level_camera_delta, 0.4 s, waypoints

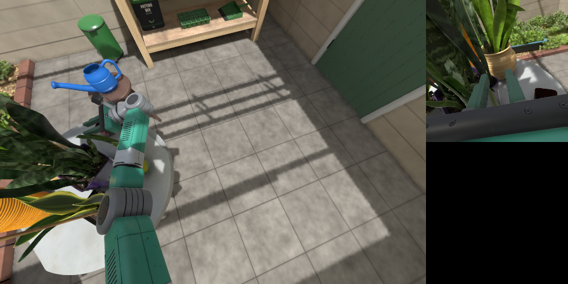R -476 485 244, -93 21 -31, -32 -1 95, 29. Camera 1251, 0 93 36, 100 0 0

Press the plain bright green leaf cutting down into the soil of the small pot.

R500503500
